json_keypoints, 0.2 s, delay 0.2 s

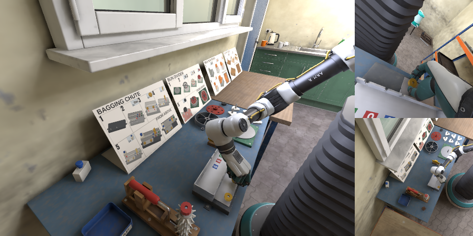R 349 -335 51, 0 0 -100, -10 99 0, 20, tips 15 31 123, 24 66 125, 6 67 125, -10 40 65, -21 39 59. Base. Camera 798 -217 586, -59 -59 -55, -73 69 4
{"arm": {"points": [349.0, -334.8, 170.8, 350.7, -355.2, 50.8, 346.5, -314.9, 50.8], "thumb": [15.4, 31.3, 123.5], "index": [23.9, 66.3, 125.2], "middle": [6.1, 67.4, 125.4], "ring": [-9.8, 40.3, 65.3], "little": [-21.3, 39.1, 59.0]}, "base": [0.0, 0.0, 0.000]}

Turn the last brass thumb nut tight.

{"arm": {"points": [347.1, -335.1, 170.9, 340.4, -344.4, 50.9, 353.4, -326.0, 50.8], "thumb": [19.4, 65.9, 107.9], "index": [21.4, 45.6, 118.1], "middle": [5.1, 47.4, 116.4], "ring": [-9.7, 40.6, 61.1], "little": [-20.3, 39.1, 56.0]}}
